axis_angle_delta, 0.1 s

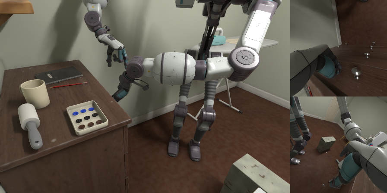R 323 -501 219, 8 9 -99, 33 94 12, 68, tips 22 -2 153, 22 118 155, 8 54 93. L 493 -491 67, 55 -58 -60, 81 19 55, 0, tips 18 -54 151, 27 -64 154, 5 -62 151. Camera 1162 -180 557, -84 -16 -52, -21 98 4

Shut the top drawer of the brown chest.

right position: 0.1 -0.2 -0.2; rotation: 0.79 0.61 0.00 0.2; gripper: 6.8; thumb: 0.0 0.0 0.0; index: 0.0 0.0 0.0; middle: 0.0 0.0 0.0
left position: 1.0 -1.1 0.2; rotation: -0.70 0.10 0.71 0.9; thumb: 0.7 -2.7 -1.2; index: 0.2 2.1 -1.0; middle: 0.1 0.8 -0.2
